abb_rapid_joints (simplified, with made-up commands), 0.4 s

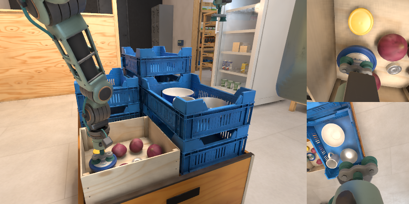R joints 143 0 8 78 13 -65 -5, 624 -215 895, 0 0 -100, 0 -100 0, 40. L joints 90 23 26 78 26 -11 -34, 537 317 418, 0 0 -100, -9 -100 0, 0. Torso joints 431. Camera 4 342 816, 87 -36 -33, -39 -92 -1
T_ROB_R: MoveAbsJ [142.8,0.4,8.5,77.8,12.7,-64.8,-5.0], v10, fine, tool0;
T_ROB_R: g_MoveTo 40.0;
T_ROB_L: MoveAbsJ [90.3,22.9,25.6,78.0,26.5,-10.9,-33.5], v10, fine, tool0;
T_ROB_L: g_MoveTo 0.0;
Set_torso [431.3];

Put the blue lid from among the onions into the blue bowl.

T_ROB_R: MoveAbsJ [142.9,0.4,8.4,77.7,12.7,-65.0,-5.0], v10, fine, tool0;
T_ROB_L: MoveAbsJ [102.8,23.3,27.5,89.7,29.6,-10.5,-36.6], v300, fine, tool0;
Set_torso [429.7];
